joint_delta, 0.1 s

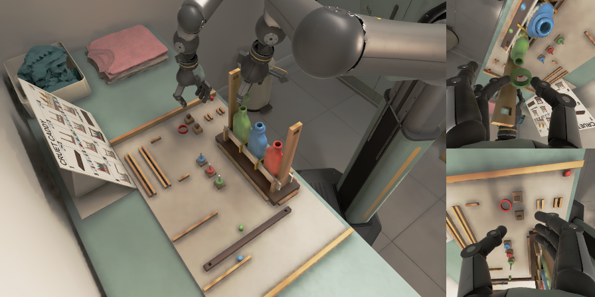R joints 96 10 -123 67 -61 18 -60, 629 -97 153, 1 1 -100, -86 -50 -1, 49, tips 0 -34 145, 23 32 147, 0 33 146, -23 33 146. L joints 110 20 -107 120 -68 -3 70, 468 21 281, 22 -11 -97, 49 87 1, 34, tips 0 26 145, 23 -77 145, 0 -25 147, -23 -78 145. Torso joints 844. Base. Camera 569 718 949, -3 -60 -80, -100 7 -1

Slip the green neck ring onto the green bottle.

R499500500501501499500501t500500500i500500500m500501500r500500500 L462495480490516455487485t500490497i500500500m500515495r500500500 T501 B500500500
